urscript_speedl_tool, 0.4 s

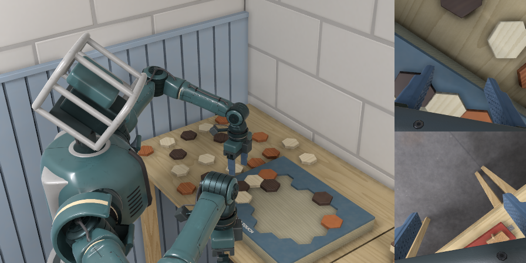R 17 889 928, 0 100 0, -4 0 100, 110. L 93 1078 1585, 0 100 1, 56 -1 83, 68. Base. Camera 1153, -2 51 86, 100 4 0

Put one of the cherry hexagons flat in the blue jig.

speedl(in_tool([0.000, 0.000, 0.000, 0.00, 0.00, 0.00]), a=5) # right
rq_move(0) # right
speedl(in_tool([0.198, 0.005, 0.008, 0.02, 0.00, -0.70]), a=5) # left
rq_move(97) # left
set_base([0.000, 0.000, 0.000])
